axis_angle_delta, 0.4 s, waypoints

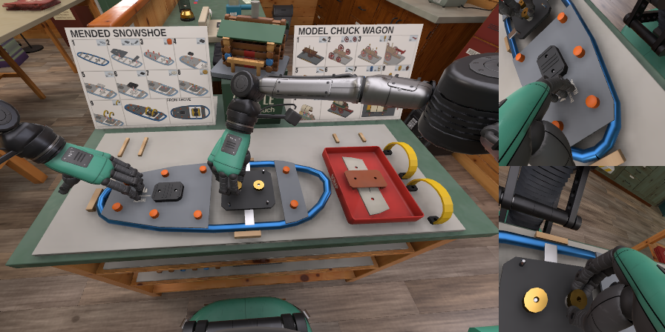R 407 6 880, 0 0 -100, -88 47 0, 18, tips 16 30 124, 24 62 125, 6 63 125, -10 40 62, -21 40 56. L 397 320 877, 1 24 -97, 0 97 24, 96, tips 15 29 114, 21 -122 114, 4 -122 115, -13 -123 111, -29 -119 90. Base. Head -3 43. Camera 139 -6 1279, 63 -4 -78, -6 -100 1

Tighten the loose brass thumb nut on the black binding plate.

right position: 0.2 0.1 -0.1; rotation: 0.00 0.00 -1.00 50.3; gripper: 0.3; thumb: 0.1 2.1 -0.7; index: -0.2 -1.1 -0.4; middle: 0.0 -1.0 -0.4; ring: 0.0 0.1 -0.5; little: 0.0 0.0 -0.3
left position: -0.1 0.3 -0.6; rotation: 0.88 0.41 -0.25 2.5; thumb: 0.1 0.0 0.0; index: 0.0 0.0 0.0; middle: -0.1 0.3 0.2; ring: 0.0 0.0 0.0; little: 0.0 0.0 0.0
base: 0.0 0.0 0.0
head: -0.5 -0.1
